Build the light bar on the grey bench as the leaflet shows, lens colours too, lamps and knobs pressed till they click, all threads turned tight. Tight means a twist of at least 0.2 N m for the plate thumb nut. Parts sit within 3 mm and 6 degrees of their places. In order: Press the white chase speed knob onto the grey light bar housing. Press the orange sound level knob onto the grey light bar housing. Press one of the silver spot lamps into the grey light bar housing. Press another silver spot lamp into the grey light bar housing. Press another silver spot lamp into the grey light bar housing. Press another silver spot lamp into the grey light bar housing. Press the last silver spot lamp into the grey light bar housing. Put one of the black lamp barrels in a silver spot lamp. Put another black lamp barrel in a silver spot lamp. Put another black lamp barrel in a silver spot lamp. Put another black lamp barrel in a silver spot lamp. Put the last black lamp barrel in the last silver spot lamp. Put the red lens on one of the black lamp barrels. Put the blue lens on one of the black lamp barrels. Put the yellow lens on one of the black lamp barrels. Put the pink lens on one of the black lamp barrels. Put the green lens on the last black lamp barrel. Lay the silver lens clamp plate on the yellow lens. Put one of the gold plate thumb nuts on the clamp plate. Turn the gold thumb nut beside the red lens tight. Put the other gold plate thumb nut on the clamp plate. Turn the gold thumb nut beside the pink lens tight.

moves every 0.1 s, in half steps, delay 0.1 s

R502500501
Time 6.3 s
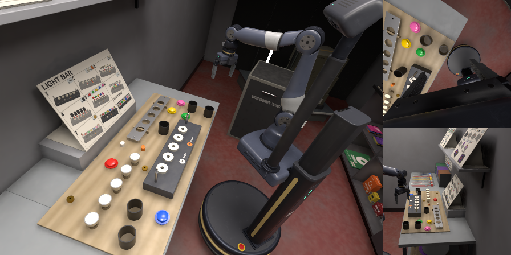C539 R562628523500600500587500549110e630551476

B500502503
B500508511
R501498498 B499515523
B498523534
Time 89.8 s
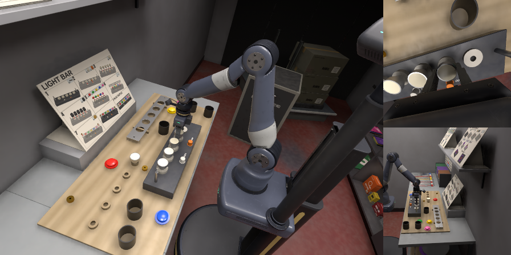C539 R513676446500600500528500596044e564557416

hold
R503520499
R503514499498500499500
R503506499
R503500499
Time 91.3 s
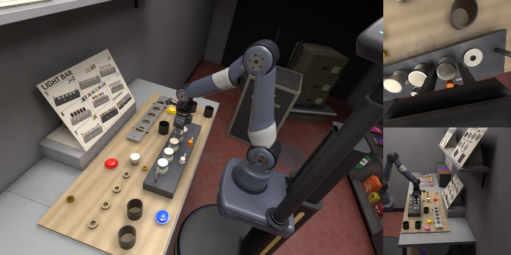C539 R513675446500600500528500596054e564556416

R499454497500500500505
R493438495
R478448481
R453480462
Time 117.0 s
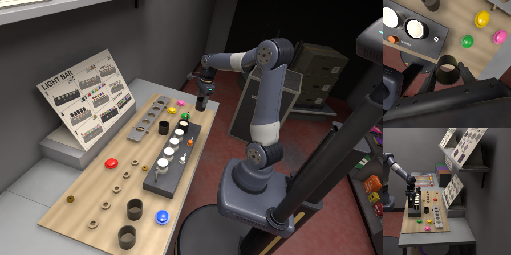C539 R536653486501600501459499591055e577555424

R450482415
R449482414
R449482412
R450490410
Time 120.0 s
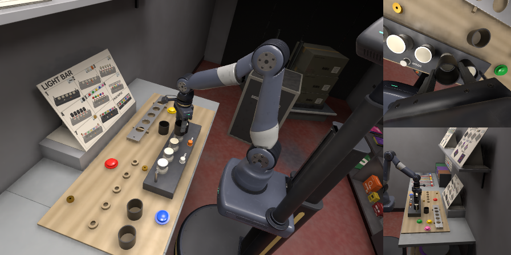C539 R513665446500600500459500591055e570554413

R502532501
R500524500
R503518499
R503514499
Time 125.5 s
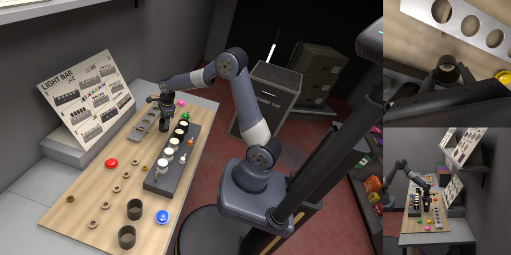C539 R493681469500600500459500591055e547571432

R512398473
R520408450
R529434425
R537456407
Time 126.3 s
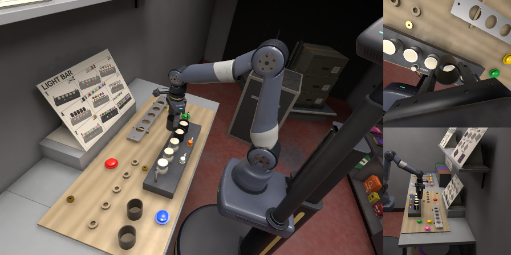C539 R504654440500600501459499591055e569554410

R523526443
R511530476
R502520495
R501506498
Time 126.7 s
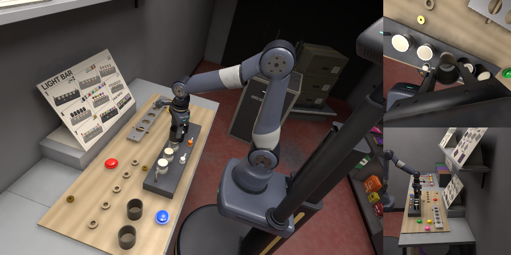C539 R508660429500600500459500591055e573552406

hold
hold
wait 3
R502512501
R502526501
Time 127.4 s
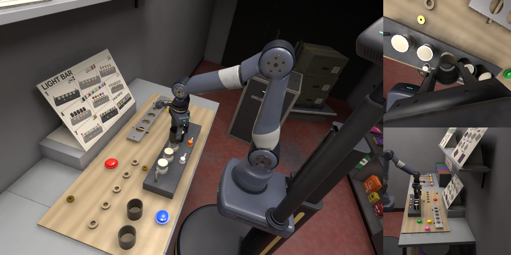C539 R508660429500600500459500591055e572552406

R502534501
R502538501
R502536501
R502532501
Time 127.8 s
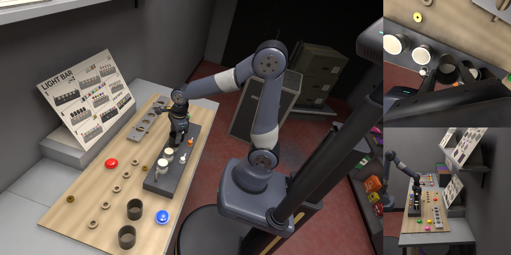C539 R508668429500600500459500591055e568554408

R503524499
R503518499
R502514501
R500512500
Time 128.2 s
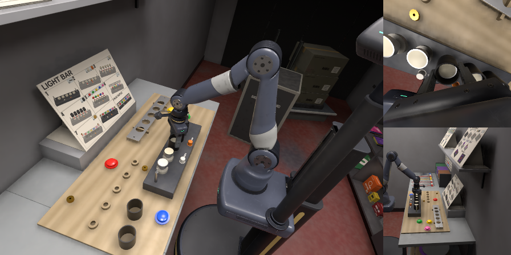C539 R508673429500600500459500591055e565555409

R500508500
hold
hold
R502500501500500500510
hold
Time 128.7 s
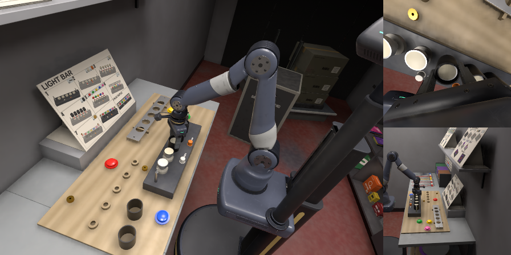C539 R508675429500600500459500591055e563556409

hold
hold
R502490501
R502472501
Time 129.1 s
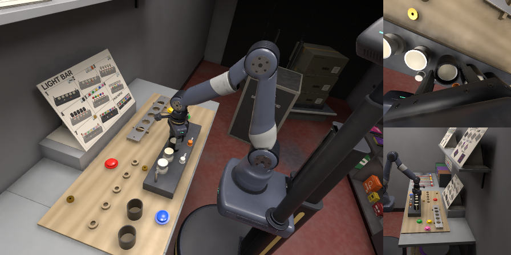C539 R508675429500600500459500591065e563556409

R500446500
R499420497
R494422480500502500507
R483448449
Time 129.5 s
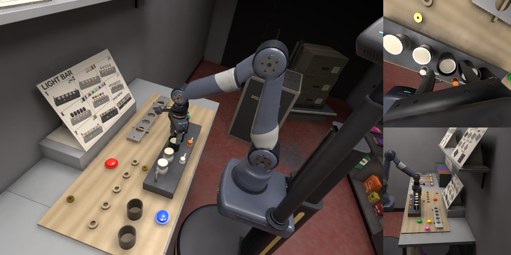C539 R508664429500600500459500591065e570553407

R473478422501502498500
R466498408
R463508401500504500500
R464508399
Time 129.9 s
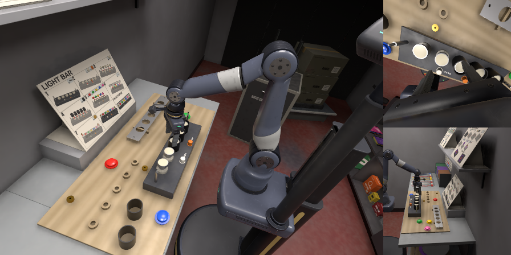C539 R503657414501600501461500592072e571552402

R464510399497504501500
R464510399
R464510399499502502500
R464510399500504500500
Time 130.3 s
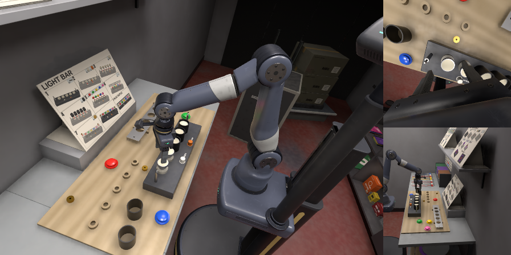C539 R495659392500600500463500593072e565554396

R462510398
R463510401497502501500
R464512399497504501500
R465514401
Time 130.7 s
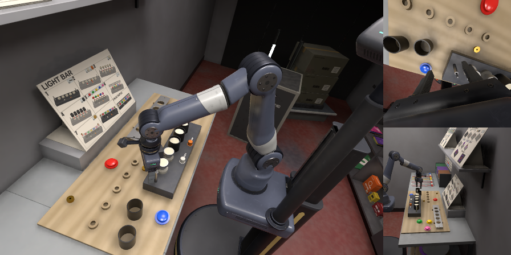C539 R486661370501600501465500594072e556559387

R472530420499502502500
R481554448499502502500
R492562474
R498550495
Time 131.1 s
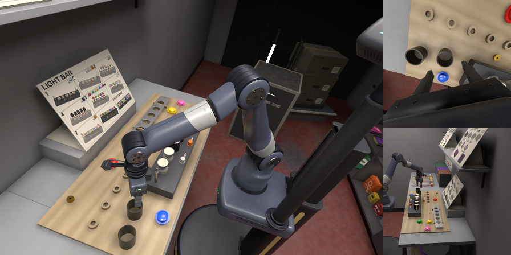C539 R480669352500600501468499595072e546566378

R502530501
hold
hold
R502500501
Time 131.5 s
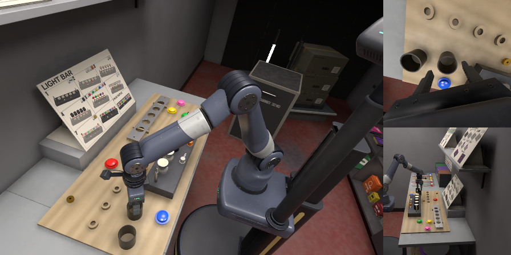C539 R480676351500600500468500595072e543568377

R502500501
hold
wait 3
R503512503
R503526503
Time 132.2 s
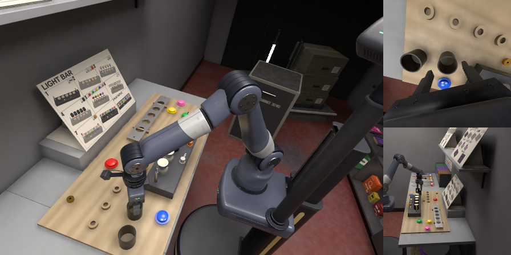C539 R480676351500600500468500595072e543568377

R503536503
R501540503
R502534501
R502522501
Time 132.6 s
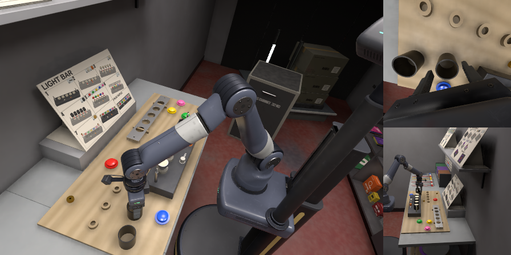C539 R480684351500600500468500595072e540571375

R504510502
hold
hold
R502498501500500500469
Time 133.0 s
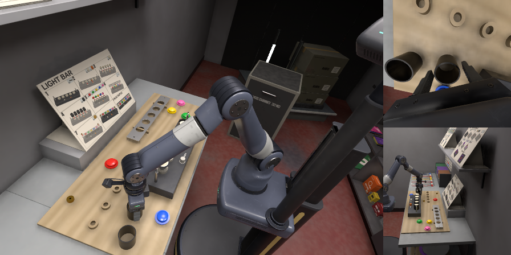C539 R480687351500600500468500595072e539573375

hold
hold
hold
hold
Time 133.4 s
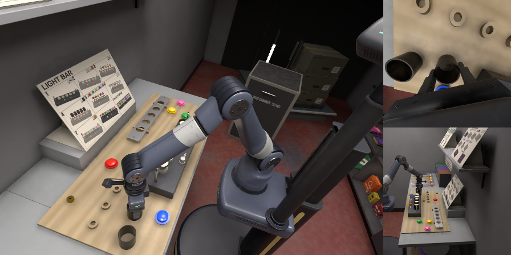C539 R480687351500600500468500595055e539573375

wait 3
R501482503
R501460503
R502430501
R502406501
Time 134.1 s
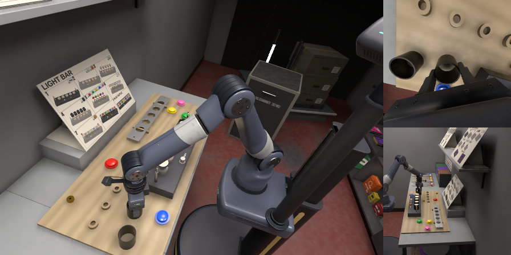C539 R480683351500600500468500595055e540571376

R502394505
R506398511
R513414530
R523432552
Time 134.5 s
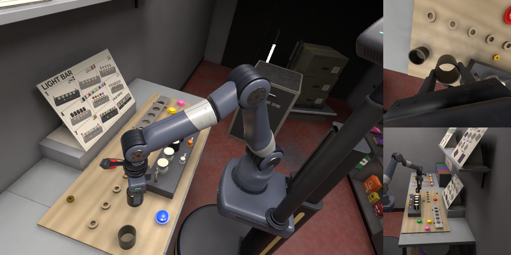C539 R480662352500600500468500595055e549564379

R532460576
R538480591
R543488600
R543490600
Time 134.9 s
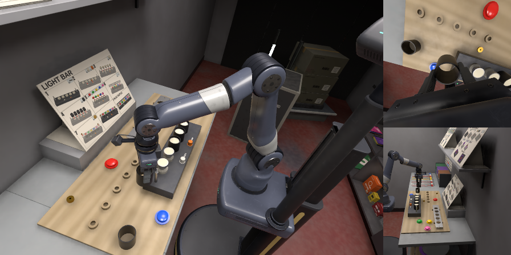C539 R486652367500600500468500595055e560557388

R542490597
R541496595
R535518579
R525540557
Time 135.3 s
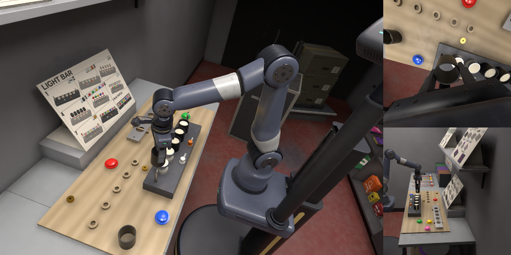C539 R495651388500600500468500595055e570553395

R513546530
R504536511
R501518503500500500500
hold
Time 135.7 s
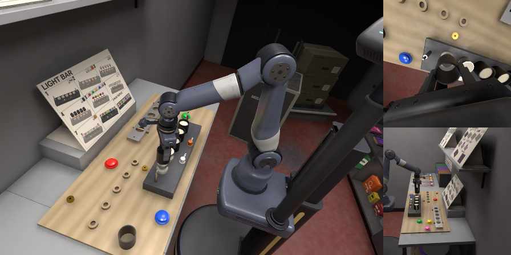C539 R498659396500600500468500595055e568553397

hold
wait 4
R504512502
R506526501
R504534500
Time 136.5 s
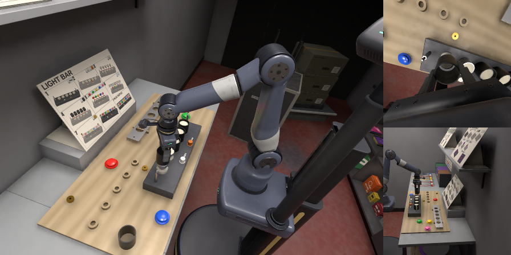C539 R499661396500600500468500595055e567553397

R502538501
R501536503
R502532501
R502524501
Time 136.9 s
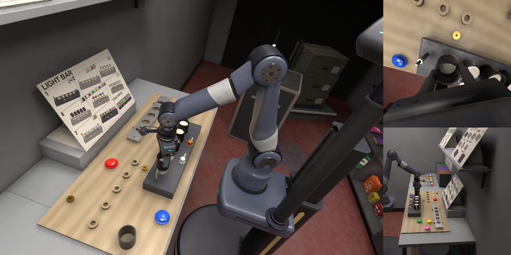C539 R499669396500600500468500595055e562555397

R502518501
R502516501
R502512501
R502506501
